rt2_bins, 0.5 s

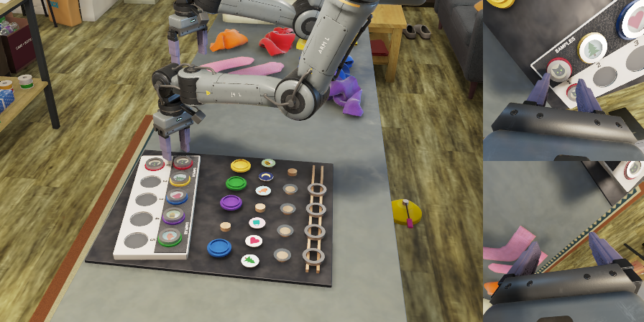R 491 -188 238, 0 0 -100, 57 82 0, 94. L 479 68 71, 0 0 -100, 60 80 0, 51. Base. Camera 120 1257 859, 13 -82 -56, -99 -15 -1

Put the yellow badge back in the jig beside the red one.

0 128 128 128 128 128 128 0 33 117 127 128 128 128 116 128 128 128
